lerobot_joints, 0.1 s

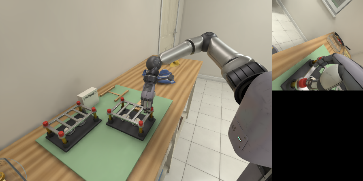R joints 140 69 34 119 -50 -51 -56, 396 -159 117, 0 -2 -100, 14 99 -2, 33, tips 13 17 105, 20 63 106, 5 63 105, -8 34 55. Torso joints 779. Base. Camera 329 312 497, 22 -83 -51, -97 -25 -2
{"j1.pos": 139.8, "j2.pos": 69.3, "j3.pos": 34.0, "j4.pos": 119.2, "j5.pos": -50.1, "j6.pos": -51.3, "j7.pos": -55.6, "grip.pos": 41, "thumb_x.pos": 13.4, "thumb_y.pos": 16.7, "thumb_z.pos": 104.7, "index_x.pos": 19.6, "index_y.pos": 62.6, "index_z.pos": 105.5, "middle_x.pos": 5.3, "middle_y.pos": 62.6, "middle_z.pos": 105.3, "ring_x.pos": -8.4, "ring_y.pos": 33.6, "ring_z.pos": 55.3, "t1.pos": 779.4, "forward.pos": 0.0, "left.pos": 0.0, "turn_left.pos": 0.0}

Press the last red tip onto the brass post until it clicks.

{"j1.pos": 142.7, "j2.pos": 71.1, "j3.pos": 36.4, "j4.pos": 119.7, "j5.pos": -47.3, "j6.pos": -57.0, "j7.pos": -57.2, "grip.pos": 74, "thumb_x.pos": 15.1, "thumb_y.pos": 2.5, "thumb_z.pos": 105.2, "index_x.pos": 19.6, "index_y.pos": 73.8, "index_z.pos": 105.4, "middle_x.pos": 5.2, "middle_y.pos": 74.5, "middle_z.pos": 105.2, "ring_x.pos": -8.4, "ring_y.pos": 33.5, "ring_z.pos": 54.8, "t1.pos": 779.9, "forward.pos": -0.2, "left.pos": -0.2, "turn_left.pos": 0.0}
